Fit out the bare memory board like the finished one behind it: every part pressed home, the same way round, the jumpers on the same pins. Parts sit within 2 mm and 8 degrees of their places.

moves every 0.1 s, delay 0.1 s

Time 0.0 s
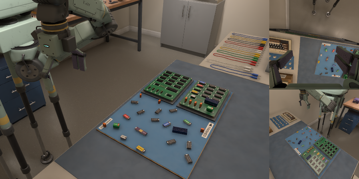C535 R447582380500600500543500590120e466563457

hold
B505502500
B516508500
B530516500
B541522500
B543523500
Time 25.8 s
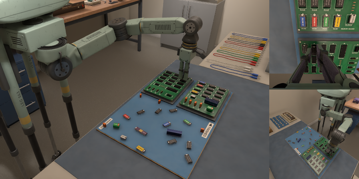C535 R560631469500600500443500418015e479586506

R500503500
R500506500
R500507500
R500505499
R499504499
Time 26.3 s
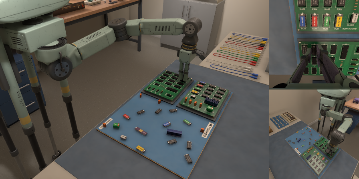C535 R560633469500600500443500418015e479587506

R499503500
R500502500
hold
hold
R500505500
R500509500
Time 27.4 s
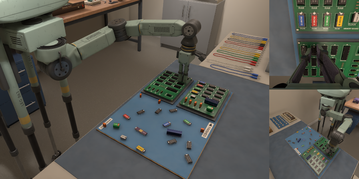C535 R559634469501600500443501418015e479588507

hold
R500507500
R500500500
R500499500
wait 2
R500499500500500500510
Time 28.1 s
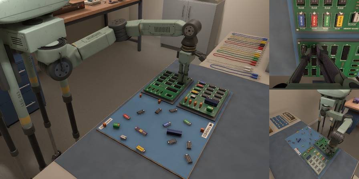C535 R559634469500600500443500418015e479588507

R500499500500500500506
hold
hold
R500495500
R500485500
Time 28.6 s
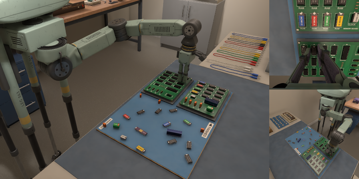C535 R559634469500600500443500418021e479588507

R498480494500498500506
R494484483500492500500
R489491470500486500500
R484496458500480500500
R481500451500476500500
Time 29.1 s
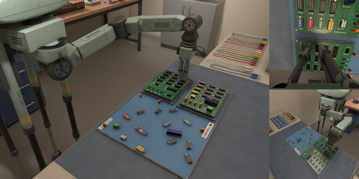C535 R557626462500600500452500412027e479583505

R479503446500474501500
R479504446499474501500
R478504446499473500500
R480502448500474500500
R481501451500476500500e512494479
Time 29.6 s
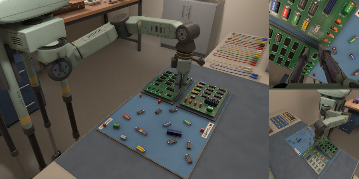C535 R546628435500600500496500400027e483579498

R485507461499481500500
R489518472499486500500
R493520483499491501500
R497512492
R500503499500499500500
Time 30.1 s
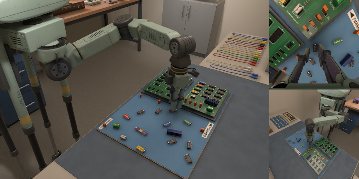C535 R539633417500600500527500404027e487579491

hold
hold
R501507500
R501514500
R501514500
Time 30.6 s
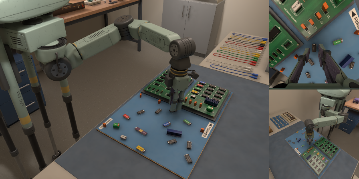C535 R539635416500600500527500404027e488579490

R500508500
R500503500
hold
hold
hold
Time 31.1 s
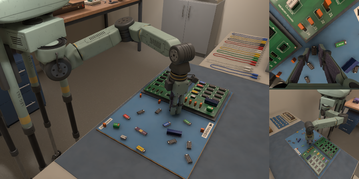C535 R539639416500600500527500404027e488581491

R500500500500500500473
hold
hold
hold
hold
hold
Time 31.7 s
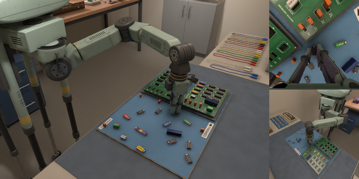C535 R539639416500600500527500404015e488581491

hold
hold
hold
hold
R500485500
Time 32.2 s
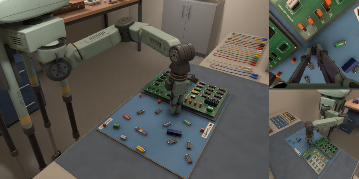C535 R539639416500600500527500404015e488581491

R500472503500501500500
R503475513500507500500
R509487526500514500500
R514494541500522500500
R518493551500528500500
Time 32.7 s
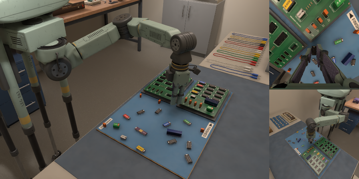C535 R541630422500600500518500402015e486578493

R519494558500532500500
R520497559500533500500
R519500557501532500500
R516503549501528500500
R513506539501522500500
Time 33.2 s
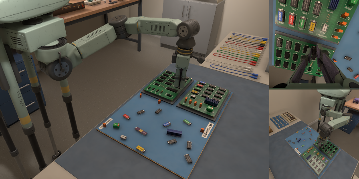C535 R551628450500600499464499407015e480583504

R509508525500515500500
R504506512
R501503504
hold
R500500500500501500500
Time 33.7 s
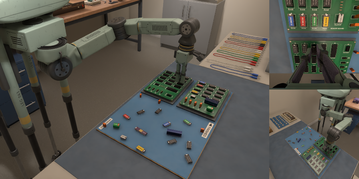C535 R555631463500600500443500418015e478586507

hold
hold
R500502499
R500505499
R500507499
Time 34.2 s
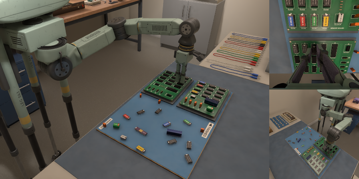C535 R555631462500600500442500418015e478586507

R500506500
R500504501
R500503501
R500502500
hold
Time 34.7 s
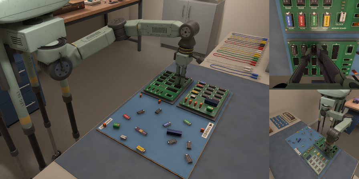C535 R555634462500600500442500418015e478587508

hold
R500505500
R500509500
R500512500
R500515500
hold
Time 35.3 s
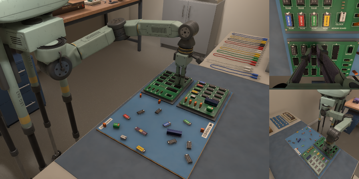C535 R555634462501600500442500418015e478587508

hold
R501517500500500501500
R501518500
R501518500
R500518500
R500519500
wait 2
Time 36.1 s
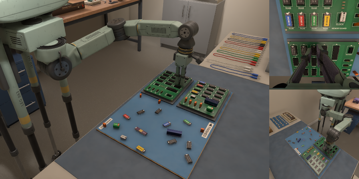C535 R555634462501600500442501418015e478588508

R500509500
R500500500
R500499500
R500498500
hold
hold
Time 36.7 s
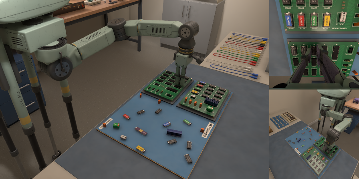C535 R555634462500600500442500418015e478587508

R500498500500500500510
R500498500500500500506
hold
hold
R500496500
R500486500
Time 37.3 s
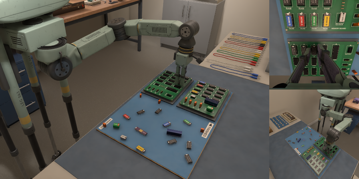C535 R555633462500600500442500418021e478587508

R495481495500497500506
R487484487500491500500
R477490478500484500500
R468495469500478500500
R462498462500474500500e494493503
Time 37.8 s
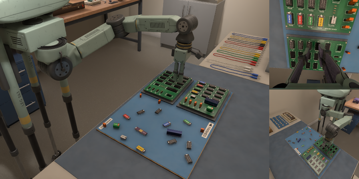C535 R550626457500600500453500412027e476582508

R459500459500472501500
R458503459500471501500
R458504459499471501500
R457506458499470501500
R458508457499470501500e505493491
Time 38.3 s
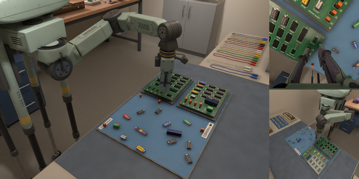C535 R528626437500600501501501400027e474577508

R460509459500472500500e511502489
R462510462499474500500e511500488
R469512470499478501500e510500489
R477512477499484501500e512508491
R488510487500491501500e511514494
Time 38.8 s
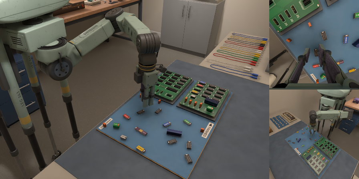C535 R508631417501600500548500412027e478574502

R495505494500496501500
hold
hold
hold
R500508500
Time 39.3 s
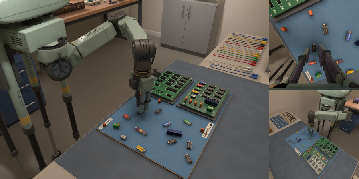C535 R505634414500600500555501416027e480577500

R500514500
R500514500
R500508500
R500503500
hold
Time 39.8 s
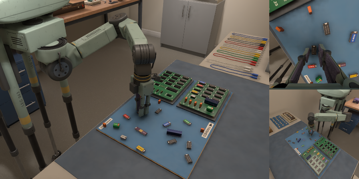C535 R505639413499600500555501416027e481579500

hold
R500500501500500499473
hold
R500500500
hold
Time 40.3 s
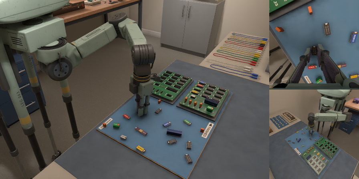C535 R505639414500600500555500416016e481579501

hold
hold
hold
hold
hold
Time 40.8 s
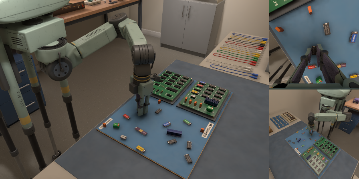C535 R505639414500600500555500416015e481579501

hold
R500489500
R502479502500501501500
R510478509500507500500
R519483518500515500500
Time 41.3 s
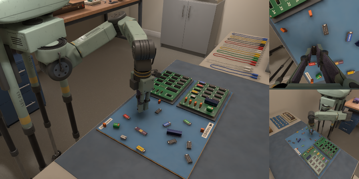C535 R505633414500600500553500416015e480578501

R531488529500524500500
R540490538500530500500
R544493542500533500500
R546495544500535500500e495510510
R546498543501536499500e495501506
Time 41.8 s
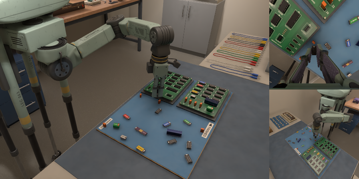C535 R524628432499600499507499400015e477583507

R547500543501536499500
R544502541500533499500
R539505536500530499500e502503499
R529508527501523499500e500495498
R519508518501515499500e500496498
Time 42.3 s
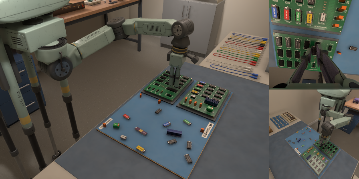C535 R546629452499600499451499413015e477586508

R510506509501508499500
hold
hold
hold
R500503500
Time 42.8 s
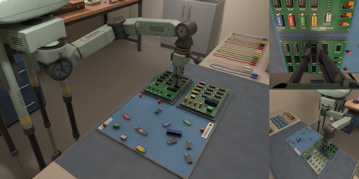C535 R550631456500600500442500418015e477585507

R501506500
R501506500
R500505500
R500504500
R500504500
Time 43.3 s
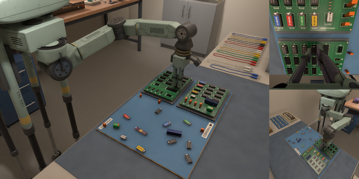C535 R550633456500600500442500418015e478586507

hold
hold
R500506500
R500510500
R500514500
R500517500
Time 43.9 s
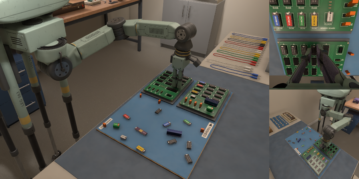C535 R550634456501600500443501418015e477586508

hold
R500517500500500501500
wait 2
R500508500
R500501500
R500499500
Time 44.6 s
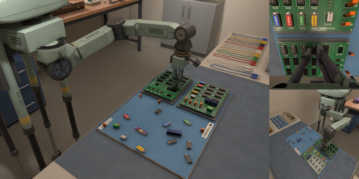C535 R550634456501600500443501418015e477587508

hold
hold
R500499500500500500510
R500499500500500500506
hold
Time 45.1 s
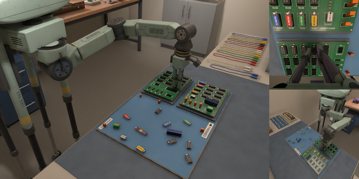C535 R550634456500600500443500418018e477586508

hold
R500495500
R500485500
R497481495500495500506
R492485487500487500500
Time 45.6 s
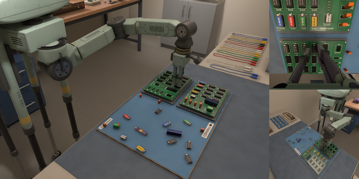C535 R550629455500600500443500418021e477585507

R485492477500476500500
R480497469500467500500
R475500462500460501500
R473503459500457501500
R473505458500456500500
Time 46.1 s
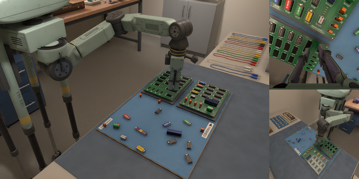C535 R540627441500600500493500400027e477579505

R472507457499454500500e504487488
R474509459499456500500e510500488
R476510463500460500500e511503488
R480512469500467500500e510504489
R485511478499475500500e509509493
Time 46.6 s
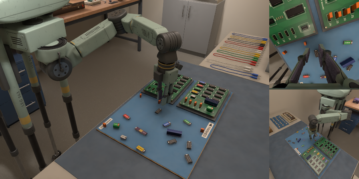C535 R527631420501600501564500423027e481575498

R491509487499485501500e508513497
R497505495e505509499
hold
R500500500500500500500
R500500500
hold
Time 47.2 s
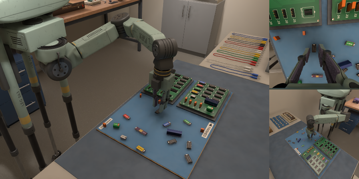C535 R523634415500600500577500436027e484578496

R500504500
R500511500
R500514500500501500500
R500510500
R500505500
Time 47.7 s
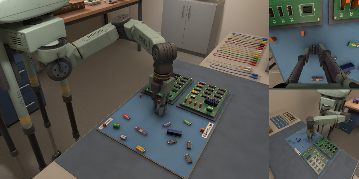C535 R523638415500600500576500435027e484580496

R500502500
hold
hold
R500500500500500500473
hold
hold
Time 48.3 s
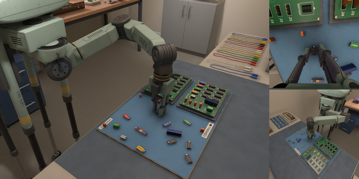C535 R523639415500600500576500435025e484580496

hold
hold
hold
hold
hold
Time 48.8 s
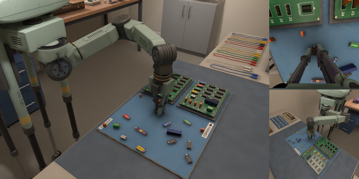C535 R523639415500600500576500435015e484580496

hold
hold
R500488500
R501477502500501500500
R505477512500507500500
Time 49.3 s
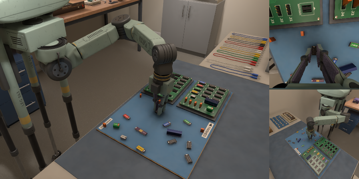C535 R523638415500600500576500435015e484579496

R510485525500515500500
R518489539500524500500
R522491548500530500500
R525493554500533500500
R526495557500536500500
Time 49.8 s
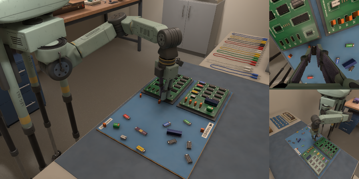C535 R530629430500600500552500415015e479580504

R527496558501537500500
R527498558501537500500e487501513
R526500557501536499500e489499510
R526501556500536499500e493504508
R524504553500534499500
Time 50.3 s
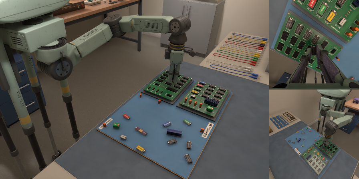C535 R544627460499600500489500401015e472584512

R522506547501531499500
R517508535501523499500
R512509524501516500500
R506506512501508500500
hold
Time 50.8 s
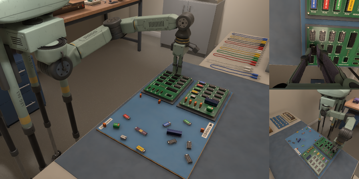C535 R554630482499600500445499417015e472588514

R500500499
hold
hold
hold
R500503500
R500506500
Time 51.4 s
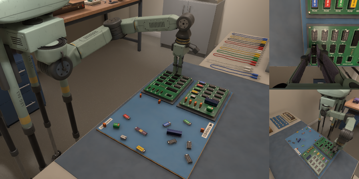C535 R555631483500600500443500418015e472588514

R500506500
R500505500
R500504500
R500504500
hold
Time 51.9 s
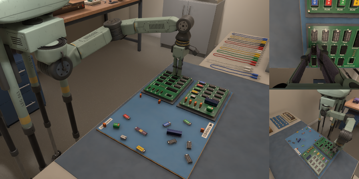C535 R555633483500600500443500418015e472589514

hold
R500506500
R500510500
R500514500500501500500
R500517500
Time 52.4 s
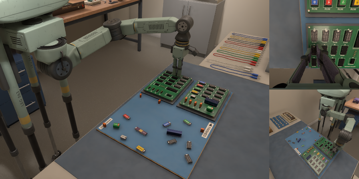C535 R554634483500600500443500418015e472590514

R501517500
R501517500500500501500
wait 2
R501508500
R501501500
R501499500
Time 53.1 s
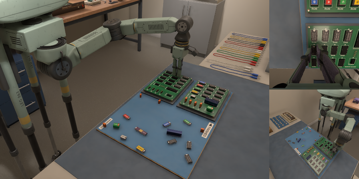C535 R554634483500600500443500418015e472590514

hold
hold
R501499500500500500510
R501499500500500500506
hold
hold
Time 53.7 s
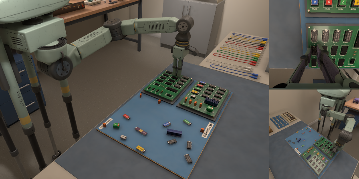C535 R555634483500600500443500418019e472590514

R500494500
R500485500
R499480492500497500506
R498482478500490500500
R497487461500481500500
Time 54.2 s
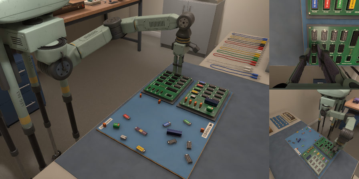C535 R555629482500600500444500417021e472587513

R496492446500474500500
R495495436500469500500
R495497430500466500500
R495499428500464500500
R495501429500464500500
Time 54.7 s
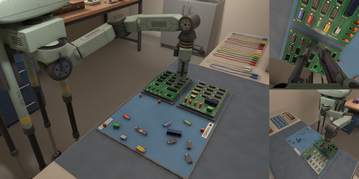C535 R552624453500600500488500401027e479581503

R494503428499464500500
R495503428499464500500e522496460
R495504430500465500500
R495505429500465500500
R495506428500464499500
